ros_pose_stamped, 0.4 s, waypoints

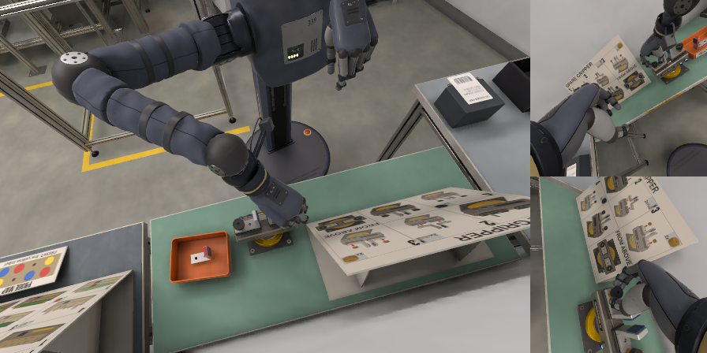R 521 -256 128, 0 0 -100, 81 59 0, 22, tips 15 30 124, 23 67 125, 6 67 125, -10 40 66, -21 39 60. L 354 -55 293, 0 0 -100, -98 20 0, 19, tips 15 -23 124, 15 -71 125, 7 -43 74, -10 -41 66, -22 -39 59. Camera 677 -333 668, -43 12 -90, 42 90 -8
right_pose: {position: {x: 0.5205, y: -0.2558, z: 0.1278}, orientation: {x: -0.454, y: -0.891, z: 0.001, w: 0.002}}
right_gripper: {position: 0.0216}
right_thumb: {thumb_x: 0.0154, thumb_y: 0.0303, thumb_z: 0.1244}
right_index: {index_x: 0.0233, index_y: 0.0672, index_z: 0.1251}
right_middle: {middle_x: 0.0062, middle_y: 0.0666, middle_z: 0.1254}
right_ring: {ring_x: -0.0097, ring_y: 0.0399, ring_z: 0.0658}
right_little: {little_x: -0.0215, little_y: 0.0387, little_z: 0.0596}
left_pose: {position: {x: 0.3535, y: -0.0554, z: 0.2933}, orientation: {x: 0.632, y: -0.775, z: 0.000, w: 0.001}}
left_gripper: {position: 0.0192}
left_thumb: {thumb_x: 0.0148, thumb_y: -0.0230, thumb_z: 0.1239}
left_index: {index_x: 0.0149, index_y: -0.0709, index_z: 0.1251}
left_middle: {middle_x: 0.0067, middle_y: -0.0434, middle_z: 0.0738}
left_ring: {ring_x: -0.0100, ring_y: -0.0405, ring_z: 0.0659}
left_little: {little_x: -0.0216, little_y: -0.0394, little_z: 0.0592}

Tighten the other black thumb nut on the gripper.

right_pose: {position: {x: 0.5205, y: -0.2547, z: 0.1285}, orientation: {x: -0.571, y: -0.821, z: -0.001, w: 0.000}}
right_gripper: {position: 0.0036}
right_thumb: {thumb_x: 0.0150, thumb_y: 0.0434, thumb_z: 0.1201}
right_index: {index_x: 0.0231, index_y: 0.0606, index_z: 0.1241}
right_middle: {middle_x: 0.0063, middle_y: 0.0594, middle_z: 0.1230}
right_ring: {ring_x: -0.0096, ring_y: 0.0404, ring_z: 0.0609}
right_little: {little_x: -0.0203, little_y: 0.0399, little_z: 0.0559}
left_pose: {position: {x: 0.3532, y: -0.0550, z: 0.2934}, orientation: {x: 0.632, y: -0.775, z: 0.000, w: 0.001}}
left_gripper: {position: 0.0194}
left_thumb: {thumb_x: 0.0150, thumb_y: -0.0231, thumb_z: 0.1239}
left_index: {index_x: 0.0149, index_y: -0.0707, index_z: 0.1251}
left_middle: {middle_x: 0.0066, middle_y: -0.0432, middle_z: 0.0734}
left_ring: {ring_x: -0.0101, ring_y: -0.0406, ring_z: 0.0660}
left_little: {little_x: -0.0214, little_y: -0.0394, little_z: 0.0592}
